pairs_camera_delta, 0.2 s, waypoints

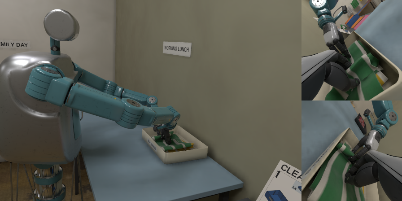R 94 220 1248, 18 93 33, -19 -30 93, 0, tips 15 40 125, 21 52 126, 4 50 125. L 59 212 1339, 9 99 9, -45 -5 89, 19, tips 15 -34 124, 21 -67 125, 4 -68 125. Base. Camera 551, 5 -97 -24

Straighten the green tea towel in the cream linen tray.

R: position x=+0 y=+2 z=+1 grip=+1 thumb thumb_x=+0 thumb_y=+4 thumb_z=-2 index index_x=+0 index_y=-3 index_z=-1 middle middle_x=+0 middle_y=-2 middle_z=-1 | L: position x=+0 y=+1 z=+1 grip=+3 thumb thumb_x=+0 thumb_y=+3 thumb_z=+1 index index_x=+0 index_y=+0 index_z=+0 middle middle_x=+0 middle_y=-1 middle_z=-1 | base forward=+0 left=+0 turn_left=+0.0
